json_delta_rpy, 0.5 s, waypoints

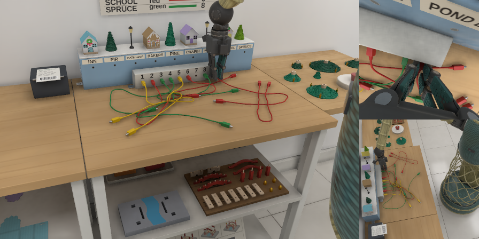R 635 -626 837, -1 0 -100, -67 -75 0, 11. Camera 226 452 1299, 40 -76 -51, -88 -48 2

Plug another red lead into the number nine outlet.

{"arm": {"position": {"x": -0.1, "y": 1.4, "z": -0.5}, "rotation": {"roll": 0.2, "pitch": 0.4, "yaw": 0.0}, "grip": 0.21}}
